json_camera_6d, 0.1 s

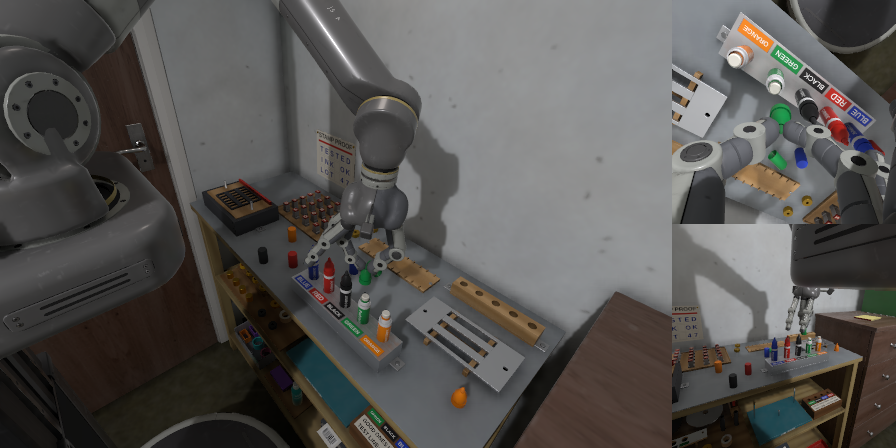R 57 74 633, -6 82 57, -96 -21 19, 1, tips 0 -16 175, 30 104 172, 0 8 176, -30 96 176. Base. Camera 584, 2 -83 -55
{"arm": {"position": [0.057, 0.074, 0.633], "rotation": [-0.278, 0.532, -0.800, -0.958, -0.209, 0.195], "gripper": 0.001, "thumb": [0.000, -0.016, 0.175], "index": [0.030, 0.104, 0.172], "middle": [0.000, 0.008, 0.176], "ring": [-0.030, 0.096, 0.176]}, "base": [0.000, 0.000, 0.000]}

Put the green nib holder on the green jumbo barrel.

{"arm": {"position": [0.058, 0.093, 0.621], "rotation": [-0.193, 0.537, -0.821, -0.979, -0.165, 0.122], "gripper": 0.000, "thumb": [0.000, -0.008, 0.172], "index": [0.030, 0.100, 0.174], "middle": [0.000, -0.005, 0.170], "ring": [-0.030, 0.096, 0.176]}, "base": [0.000, 0.000, 0.000]}
